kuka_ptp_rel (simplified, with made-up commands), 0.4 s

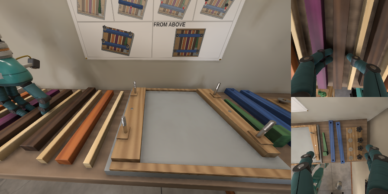R joints 73 93 -42 114 -82 90 -54, 435 -354 254, 25 3 -97, 10 -99 0, 126, tips 0 -75 146, 12 74 147, -12 74 147. L joints 77 91 -88 120 -94 65 -37, 363 367 23, 0 3 -100, 10 -99 -2, 34, tips 0 27 146, 12 -25 147, -12 -24 147. Torso joints 479. Base. Head 9 33. Camera 196 13 213, 83 13 -55, 15 -99 0

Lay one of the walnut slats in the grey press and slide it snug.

L: PTP_REL {A1 -0.16, A2 -0.04, A3 -0.07, A4 0.06, A5 -0.23, A6 -0.18, A7 0.13}
L: GRIP(35.5)
